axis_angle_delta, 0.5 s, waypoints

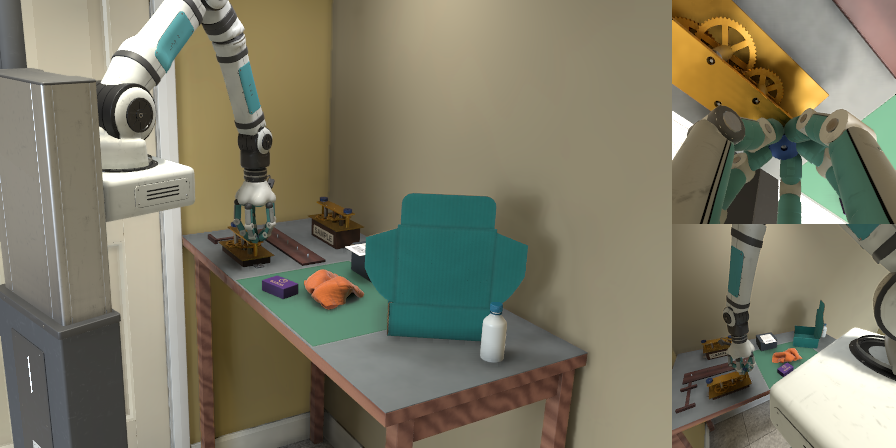R 491 105 80, 0 0 -100, -45 -89 0, 17, tips 0 -15 144, 14 -5 145, 14 9 145, -6 18 147, -16 -4 147. Camera -653 -1302 663, 69 67 -29, 70 -71 2

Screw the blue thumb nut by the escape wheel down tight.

position: -0.2 0.0 0.0; rotation: -0.12 0.02 -0.99 0.7; gripper: 1.9; thumb: 0.0 -0.1 0.0; index: 0.1 -0.1 0.0; middle: 0.0 0.1 0.0; ring: 0.0 0.1 0.0; little: -0.1 0.0 0.0
